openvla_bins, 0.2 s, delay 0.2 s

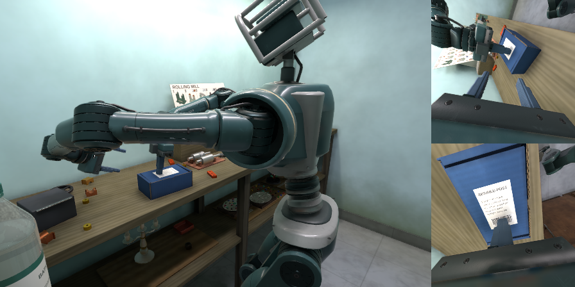R -225 111 961, -13 98 16, 64 21 -74, 0. L -339 59 842, 50 23 84, -25 96 -11, 59. Base. Camera 449, 0 -96 -27

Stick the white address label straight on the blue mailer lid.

136 110 125 127 128 129 93 128 128 128 128 128 128 138 128 128 128
